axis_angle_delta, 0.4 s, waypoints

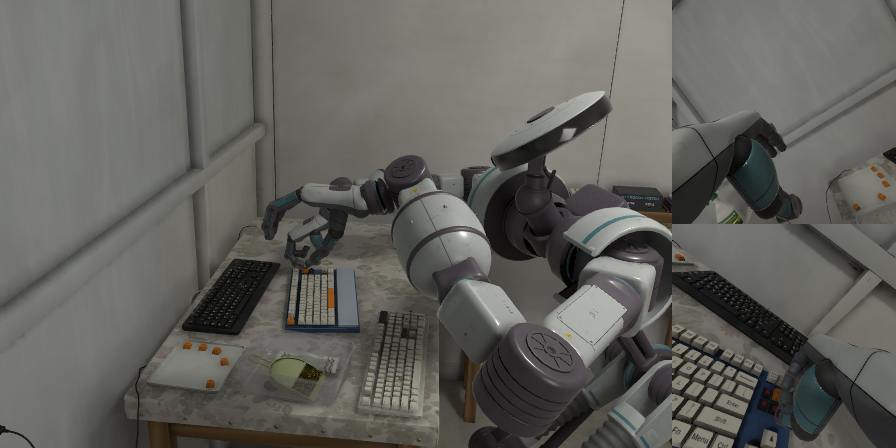R 517 -657 38, 0 0 -100, 93 -36 0, 0, tips 24 45 133, 28 66 136, 9 54 93. L 677 -2 384, 49 -19 -85, -80 30 -52, 77, tips 21 -9 153, 30 -107 154, 6 -107 154. Base. Camera 925 1209 873, -25 -91 -34, -97 26 1

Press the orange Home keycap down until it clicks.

right position: 0.0 0.0 -1.0; thumb: 0.0 0.5 0.0; index: 0.0 -0.2 -0.1; middle: 0.0 0.0 0.0
left gripper: 7.8; thumb: 0.0 0.0 0.0; index: 0.0 0.0 0.0; middle: 0.0 0.0 0.0
base: 0.0 0.0 0.0
